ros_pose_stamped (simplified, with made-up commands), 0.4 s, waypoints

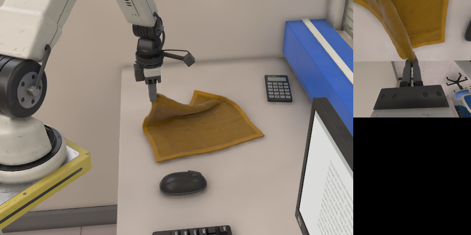R 549 127 132, 1 0 -100, -62 -78 0, 3. Camera -187 -602 758, 62 55 -56, 65 -76 -3
pose: {position: {x: 0.5493, y: 0.1274, z: 0.1319}, orientation: {x: -0.944, y: 0.330, z: -0.003, w: 0.000}}
gripper: {position: 0.0034}

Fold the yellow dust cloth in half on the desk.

pose: {position: {x: 0.5484, y: 0.1268, z: 0.1314}, orientation: {x: -0.944, y: 0.331, z: -0.002, w: 0.000}}
gripper: {position: 0.0014}
